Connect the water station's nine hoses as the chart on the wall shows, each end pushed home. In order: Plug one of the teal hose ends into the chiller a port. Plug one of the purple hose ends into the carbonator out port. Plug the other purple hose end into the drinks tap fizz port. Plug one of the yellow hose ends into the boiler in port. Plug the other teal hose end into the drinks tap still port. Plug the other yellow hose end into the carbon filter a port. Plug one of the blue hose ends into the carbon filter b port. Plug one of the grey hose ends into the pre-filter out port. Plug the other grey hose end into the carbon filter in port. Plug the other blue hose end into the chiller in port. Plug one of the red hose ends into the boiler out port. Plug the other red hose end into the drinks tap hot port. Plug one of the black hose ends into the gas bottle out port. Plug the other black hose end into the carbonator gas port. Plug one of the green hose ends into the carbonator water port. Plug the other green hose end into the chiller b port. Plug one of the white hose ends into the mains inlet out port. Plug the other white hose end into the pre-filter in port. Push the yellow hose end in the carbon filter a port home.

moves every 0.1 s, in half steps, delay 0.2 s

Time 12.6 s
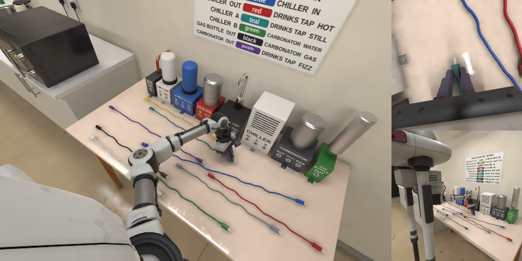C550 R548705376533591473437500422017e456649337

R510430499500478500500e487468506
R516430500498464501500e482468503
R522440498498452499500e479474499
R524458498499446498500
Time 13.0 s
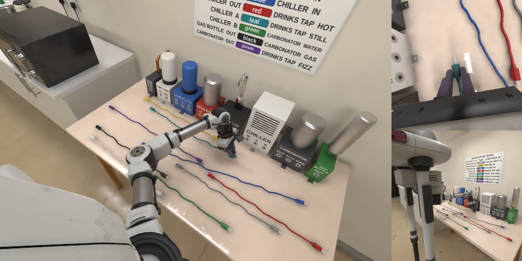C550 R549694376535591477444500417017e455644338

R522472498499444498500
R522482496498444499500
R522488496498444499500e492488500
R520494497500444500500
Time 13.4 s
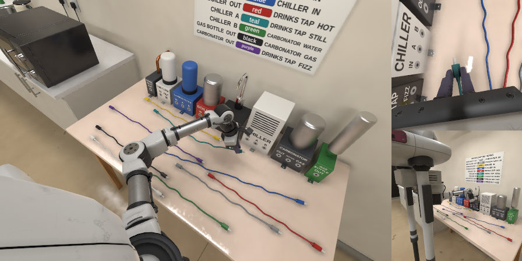C550 R553685376542590491479500402017e451640337

R518498499500444500500
R520502499499444498500
R520508499500444500500
R521512501500446500500
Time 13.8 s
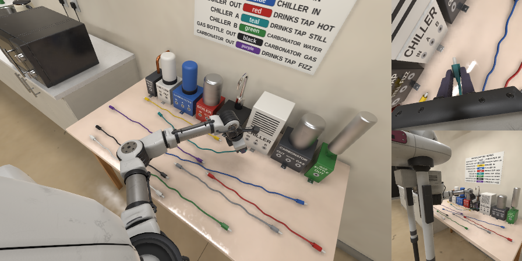C550 R558683375542590509521500402017e450638337

R521516503498446501500e527498509
R523526508498446499500e538502510
R525534516500448500500
R530540525500458500500
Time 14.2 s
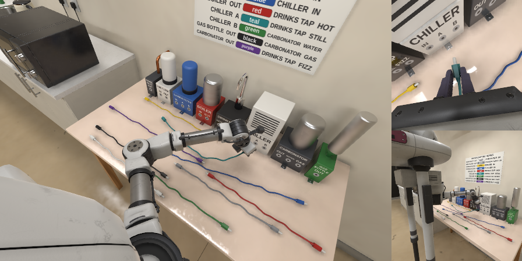C550 R562685375535590525558500418017e454638339

R531538531500470500500
R524528529500484500500
R516516522
R509506512
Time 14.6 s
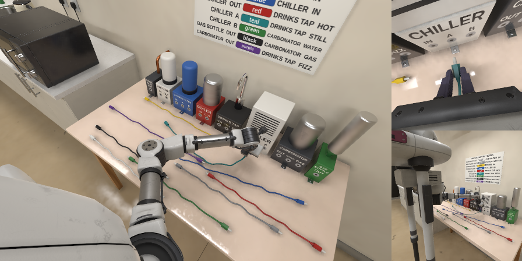C550 R568693380526590534580500440017e465641341

hold
hold
R498498501500498500500
hold
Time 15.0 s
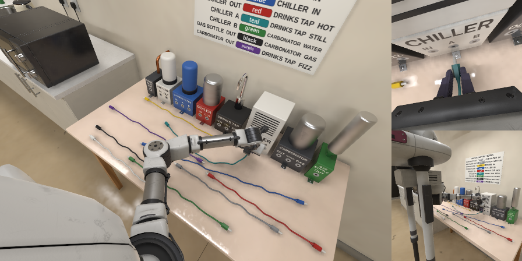C550 R571695383525590535581500442017e469642341

R500500500
hold
hold
hold
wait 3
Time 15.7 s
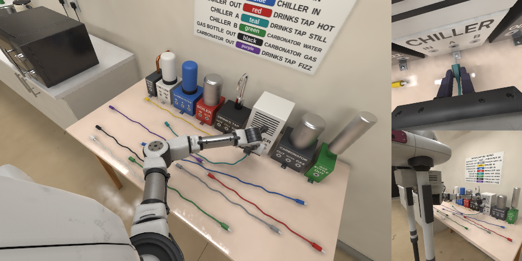C550 R571695383525590535582500443017e469642341

R503498503
R508498506
R510498506500498500500
R510500506
R508500506
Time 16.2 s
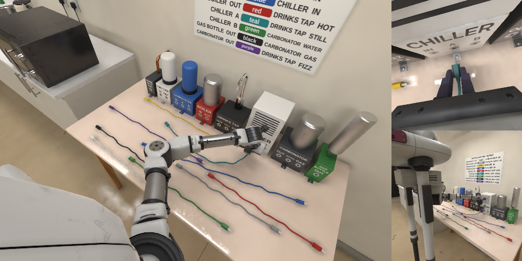C550 R572695384524590535582500443017e470642341

R508500508
R508498508
R508498508501498498500e507494502
R506498509
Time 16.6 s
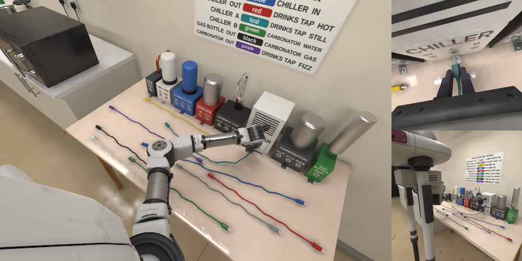C550 R573695385524590535582500443017e472642341

R506500509500500500500
R506500509
R506500509
R506500509
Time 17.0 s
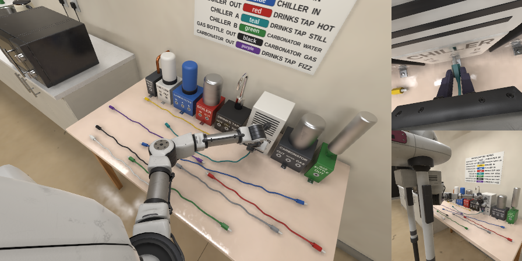C550 R575695387525590536583500444017e473641342

R506500509
R507500511
R509500512
R510500514
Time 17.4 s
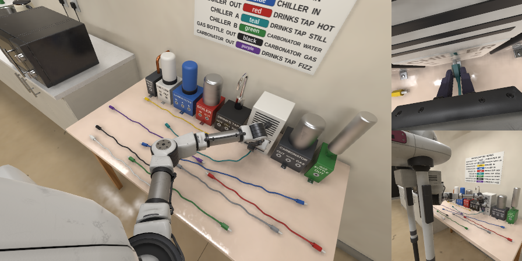C550 R576695389524590535583500444017e475641342

R510498514
R510498516
R513498517
R511498518
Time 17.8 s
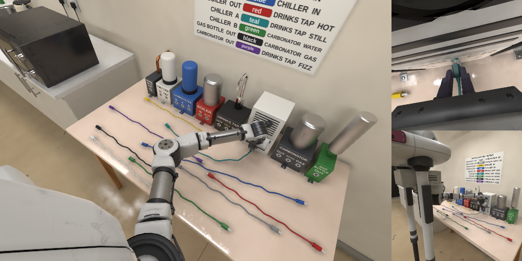C550 R577695390523591534583500444018e477641342

hold
R504498507
R501498504
R500498500
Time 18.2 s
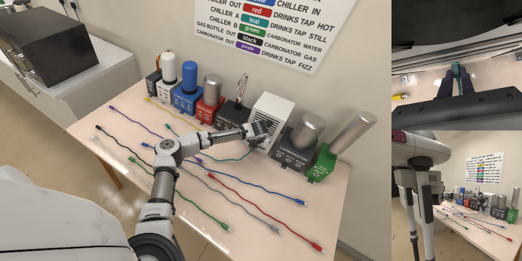C550 R577695391523591534582500443017e479641342

R498498499
hold
hold
R500500500500500500511
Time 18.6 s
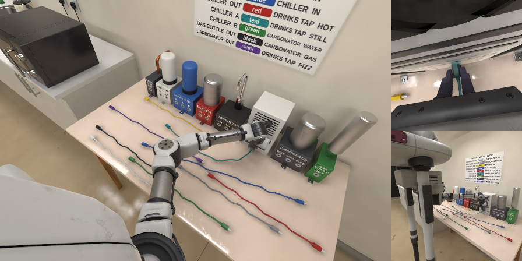C550 R577695391525590536582500443017e477641342

hold
hold
hold
hold
hold
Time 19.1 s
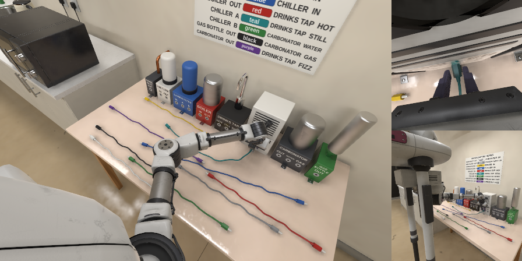C550 R577695391525590536582500443028e477641342

hold
R497482497e492486502
R492464492500502500500e486478504
R474448488500514500500e461474502
R458442482500528500500
R439450481500540500500
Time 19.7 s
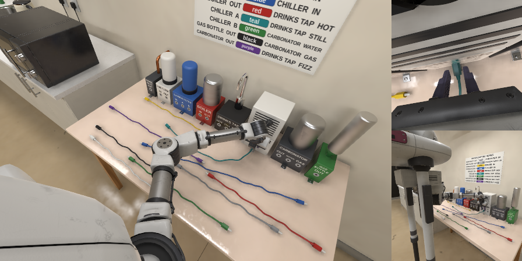C550 R577691390525590536582500443028e476639342

R429466482501550502500
R423482483501556502500
R423490483500558500500e419504476
R423496483498556501500e427504474
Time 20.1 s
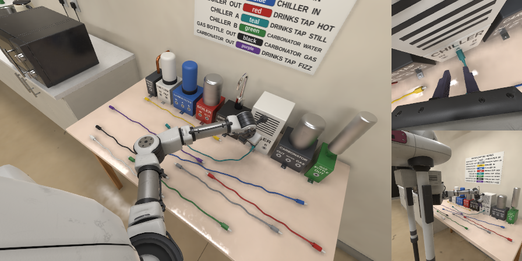C550 R565681386533590528564500423028e460636341

R423500482499556502500e437508474
R421502482501556502500e443512472
R419504483500556500500e449514472
R419506483500558500500e456510475
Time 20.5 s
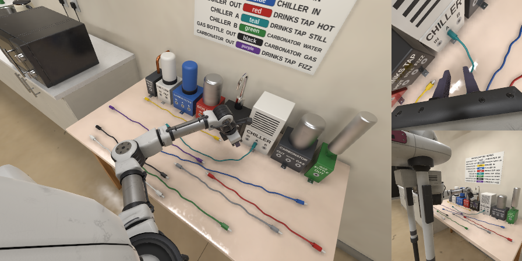C550 R548680382541590511526500404028e444637335

R417508483501558502500
R412512482501556502500
R412518482501554502500
R417522483501550502500
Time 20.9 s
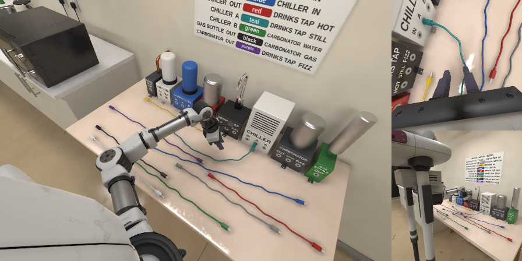C550 R531681379543590494484500401028e434640329

R424526485501542502500e474502482
R442526491501528502500
R461522494499516502500
R482512496498508501500
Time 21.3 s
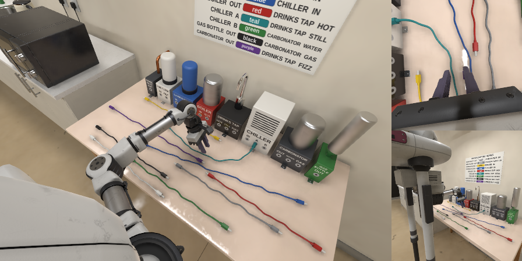C550 R513685375537590479450501413028e427642324

hold
R500500500
hold
R500504500501500502495
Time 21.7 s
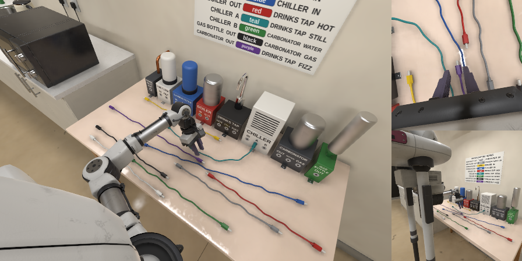C550 R508688374535590476444500417028e426643323

R500518500
R501534498502502499500
R501548498
R500556500e503520495
R500554500
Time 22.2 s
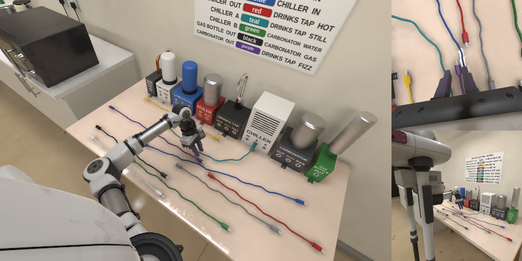C550 R508692374535591476443500418023e426645323

R500546500
R500534500
R500522500
hold
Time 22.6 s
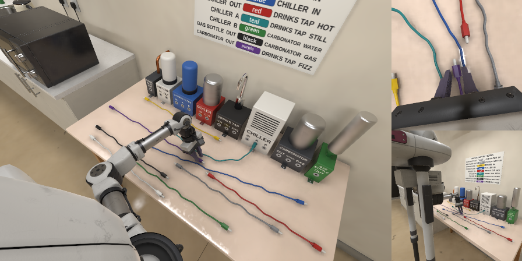C550 R508703373535591476443500418023e427650321

hold
R500502500501500502477
hold
hold
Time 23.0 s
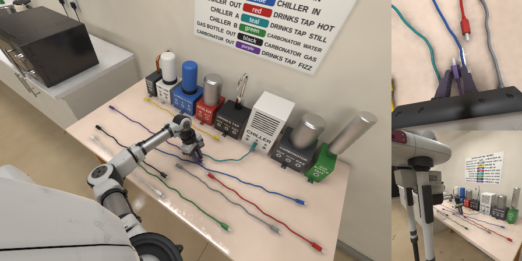C550 R508705373535591476443500418023e427651321

hold
hold
hold
hold
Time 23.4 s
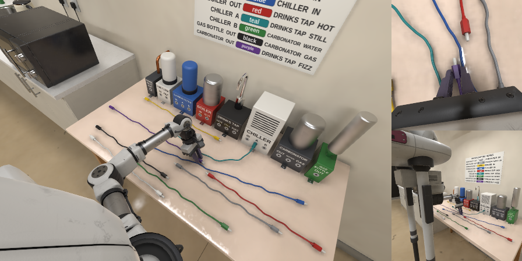C550 R508705373534591476443500418018e427651321

hold
R502484499
R506464500499498498500
R516440498499492498500
R532424496500484500500e499466513
R556414491500474500500e505460517
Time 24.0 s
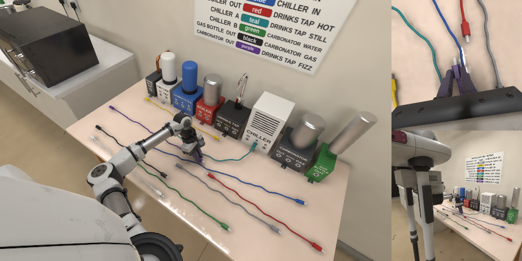C550 R509702373535591476443500418018e427650321

R576414490498462501500e516466522
R595430485498452499500e523472525
R605450482499446498500e530474527
R609466481499442498500e537476529
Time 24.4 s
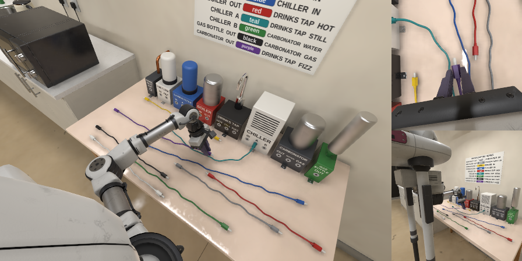C550 R520684372538591483460500408018e428642325

R609478481499442498500
R609490481499442498500
R609498483499440498500
R607506483499440498500
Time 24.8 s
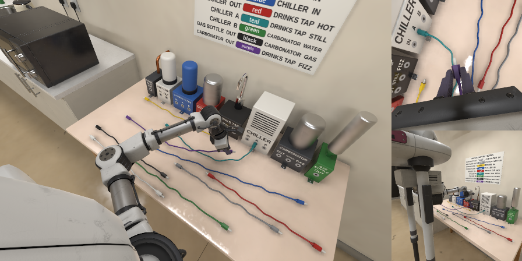C550 R542676368542591500501500400018e437637332

R607512483500442500500
R607522483498442501500e610488532
R608532485498442499500
R604546493499444498500
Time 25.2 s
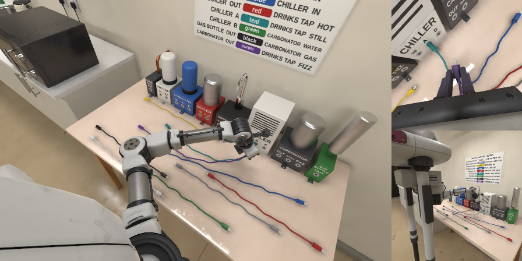C550 R565677365538591518543500410018e455635340

R595556499500452500500
R577558508500464500500
R559552517500476500500
R537534521500488500500e548510493
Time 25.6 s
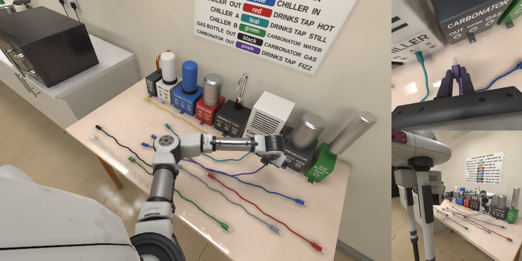C550 R588686363528591531574500433018e481637343

R522520519e524504496
R508508514e506500498
R502504506500498500500
hold
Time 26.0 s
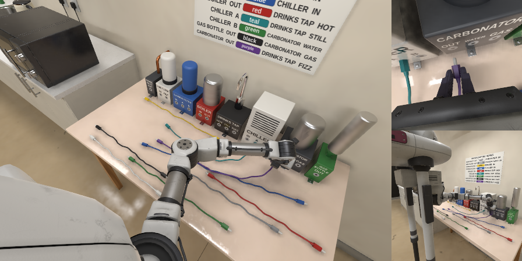C550 R597694366524591534581500441018e493640341

hold
hold
hold
hold
R501500502
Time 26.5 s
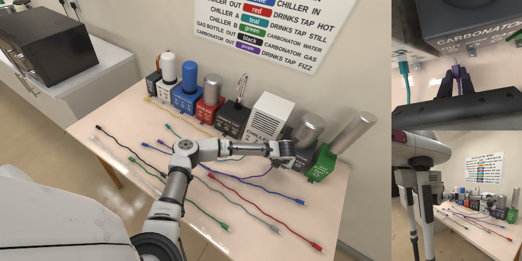C550 R597695367524591534582500442018e493640341

R505500503500498500500
R508502506
R508502506500498500500
R506502507
R506500507502498499500
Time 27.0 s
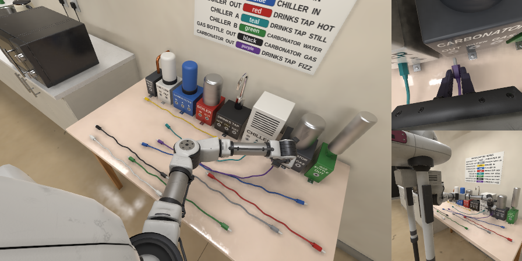C550 R598695368524591534582500443018e494640341

R506500509
R506500509
R506500509
R506498509
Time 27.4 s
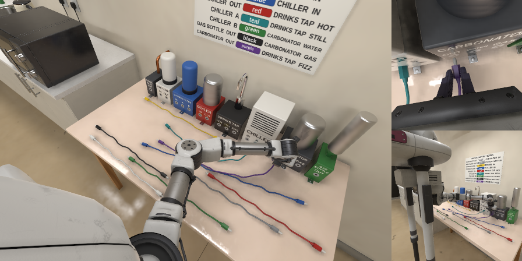C550 R600695370523591535583501444018e496640341

R507498511
R507500511
R509500510
R509500512
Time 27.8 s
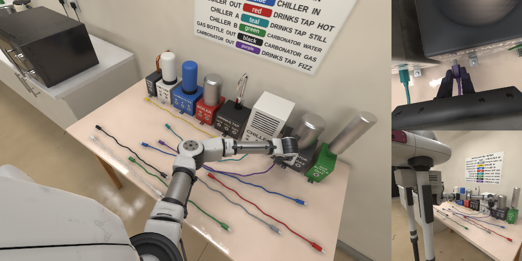C550 R601695371523591535583501444018e498640340

R510500514
R510498514
R512500515501500498500
R513500519
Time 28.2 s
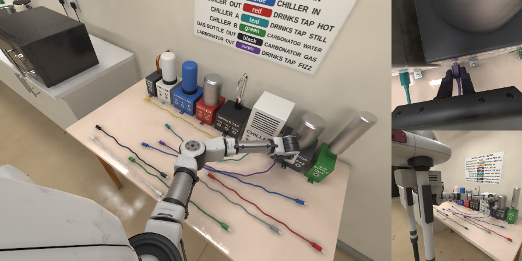C550 R602695373522591534583501444018e499639340

R513500517
hold
hold
R504498507
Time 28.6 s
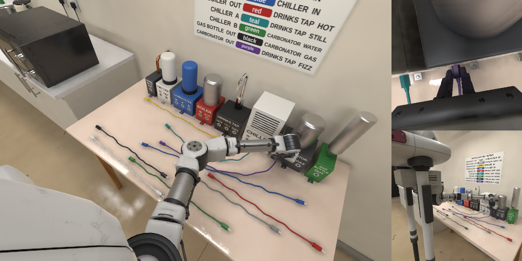C550 R603695374522592534583501444018e501639340

R503500503
R500500500e490496503
R499500498
hold
hold
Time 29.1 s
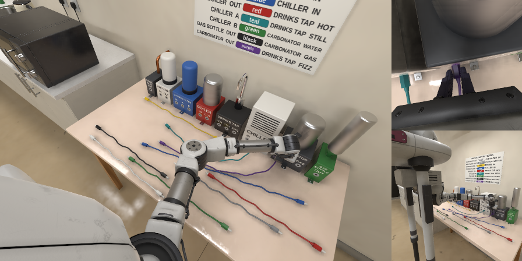C550 R603695374523591535583500444018e500639340

R500500500500500500510
hold
hold
hold
hold
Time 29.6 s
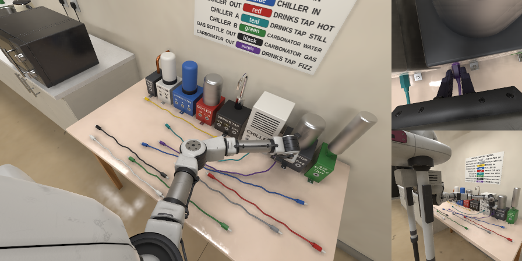C550 R603695374523591535583500444023e500639340

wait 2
R497482497
R488462495500498500500
R461450500500488500500
R431448506500478500500e450476514
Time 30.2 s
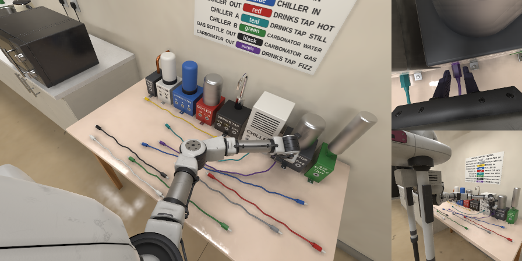C550 R602694373523591535583500444028e499638340

R405458515500468500500e429480513
R385472521498460501500e420488509
R374484526498456501500e416498504
R372492526498456501500e413502499
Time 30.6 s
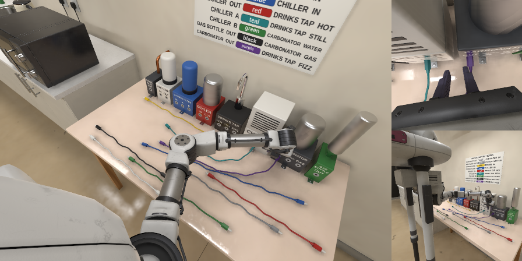C550 R589684375518590539590500457028e489634343

R372498526498456501500e415506494
R372502526500454500500e416506489
R372504524501454502500e422508486
R372506524499456502500e423510482
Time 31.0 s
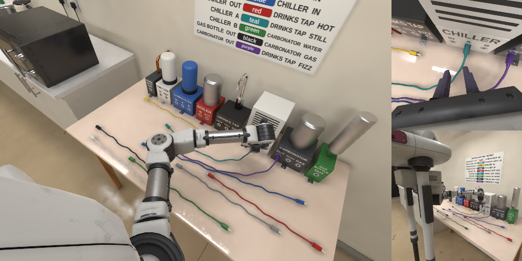C550 R563681380506591542599500487028e470635343

R372506524498456501500e421508478
R372508524500456500500e425508475
R374508524500458500500e431506473
R374510524498458501500e434508470
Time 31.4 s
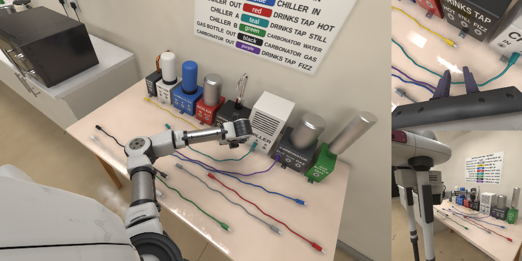C550 R536682385492591541598500520028e453636339

R373510522499458502500e438506469
R375512521501458502500e441510466
R375514521500460500500e445510465
R375516521500462500500e447506465
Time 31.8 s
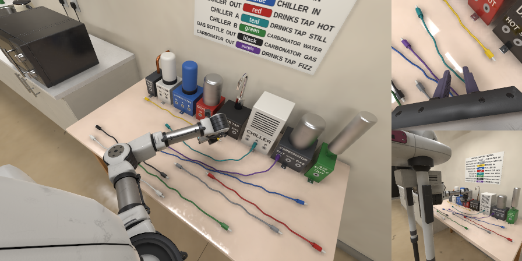C550 R509684390479591537587500549028e438638332

R377518521500462500500
R382520522500464500500
R391522519500470500500e465508470
R405522517501478502500e473504476
